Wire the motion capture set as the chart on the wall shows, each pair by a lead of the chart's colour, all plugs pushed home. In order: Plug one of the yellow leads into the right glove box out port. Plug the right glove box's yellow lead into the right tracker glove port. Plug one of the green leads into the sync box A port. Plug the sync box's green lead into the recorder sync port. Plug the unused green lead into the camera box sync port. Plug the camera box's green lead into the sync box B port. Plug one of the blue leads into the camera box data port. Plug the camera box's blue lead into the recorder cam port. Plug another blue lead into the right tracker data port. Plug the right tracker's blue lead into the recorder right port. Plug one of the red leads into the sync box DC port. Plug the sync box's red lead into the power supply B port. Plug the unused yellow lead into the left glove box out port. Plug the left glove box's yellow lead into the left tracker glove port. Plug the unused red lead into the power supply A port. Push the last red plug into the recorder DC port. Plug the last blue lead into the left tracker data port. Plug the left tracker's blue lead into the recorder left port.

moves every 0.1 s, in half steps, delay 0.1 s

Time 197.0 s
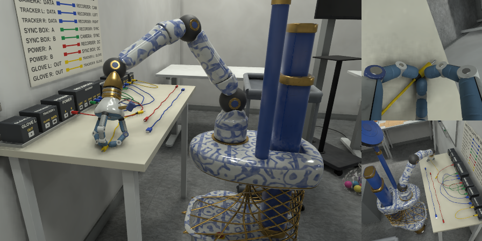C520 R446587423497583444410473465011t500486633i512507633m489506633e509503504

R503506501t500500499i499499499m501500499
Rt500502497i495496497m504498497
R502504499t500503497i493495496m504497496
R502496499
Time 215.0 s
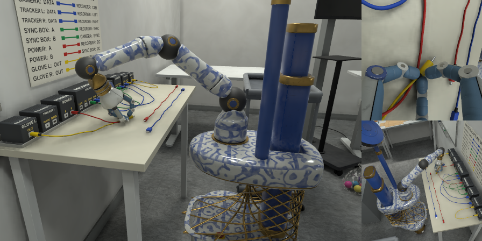C520 R450588487542584534587473459008t500488632i512507631m492506633e490520511

R503480501t500504498i496497499m504497496
R501474502t500504498i497498499m505496496
R500468500t500505497i497498498m506495495
R500464500
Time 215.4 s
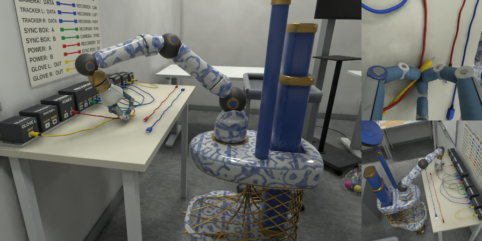C520 R450584487542584534587473459003t500489632i507504630m492506632e491519511

R500476500t500504498i499499500m505496496
R500490500m505495496
Ri498499499m506495495
Rt500505497
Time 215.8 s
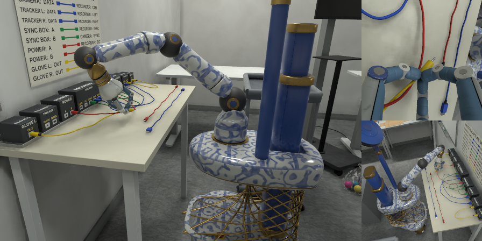C520 R450579487542584534587473459002t500490632i506504629m492506633e492518510

hold
R498496496497508504500
R495494496493516508500
R494490494490522515500
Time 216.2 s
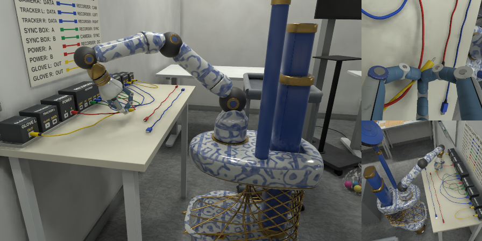C520 R450579487542585532586473457002t500490632i506504629m492506633e492518511

R493488492487526518500
R492486489490532519500
R488484491493536515500
R487484489495536512500
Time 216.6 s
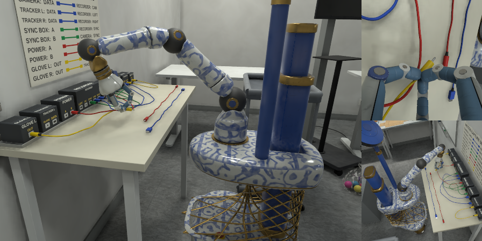C520 R448577485537591519580479444002t500490632i506504629m492507633e496514514

R489484488496538509500
R488484486497540506500
R486486487497540504500
R488488486500540500500
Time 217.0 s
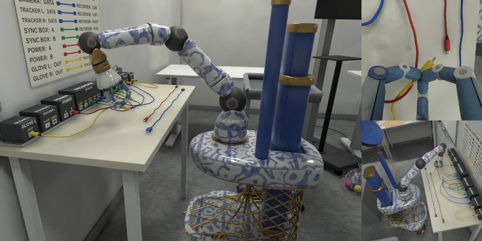C520 R445574482534594507563482424002t500490632i506504629m492507633e497513514

R488488486500540500500
R489490488500540500500
R489492488500540500500
R488494486500538500500
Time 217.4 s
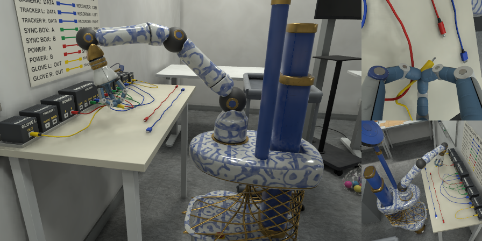C520 R443571479535594497539482409002t500490632i506504629m492507633e496514514

R488494486500538500500t500505497i497498499m507494495
R490494485497540499500i498499499m506494495
R489494488497540499500i497498499m507494495
R489496488498538496500t500506496i496498498m508493494
